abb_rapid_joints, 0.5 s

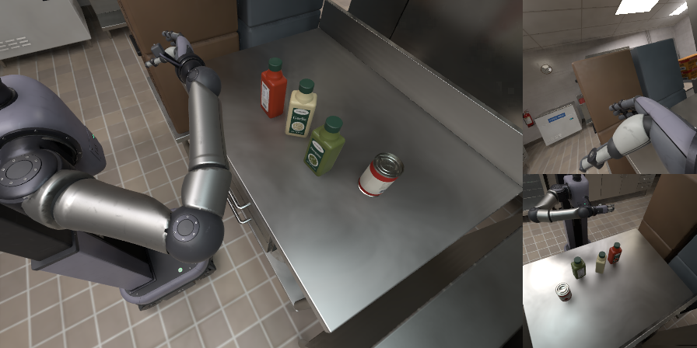R joints 89 51 100 121 -26 -28 12, 354 95 1163, -61 74 -28, 72 67 20, 81, tips 13 -9 104, 18 87 105, 3 88 105, -11 88 102. Torso joints 761. Camera 296 -507 1495, 27 45 -85, 87 -49 2
MoveAbsJ [89.4,51.4,100.1,120.5,-25.9,-27.7,11.7], vmax, fine, tool0;
g_MoveTo 80.6;
Set_thumb [12.6,-8.9,103.7];
Set_index [17.7,87.1,104.9];
Set_middle [3.3,88.1,105.3];
Set_ring [-10.5,88.3,102.3];
Set_torso [760.6];

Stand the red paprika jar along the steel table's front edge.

MoveAbsJ [97.8,54.9,95.4,120.2,-45.1,-25.4,36.7], vmax, fine, tool0;
g_MoveTo 66.6;
Set_thumb [12.6,-0.9,104.4];
Set_index [17.7,78.9,105.6];
Set_middle [3.4,77.7,105.3];
Set_ring [-10.5,78.4,102.2];
Set_torso [758.7];
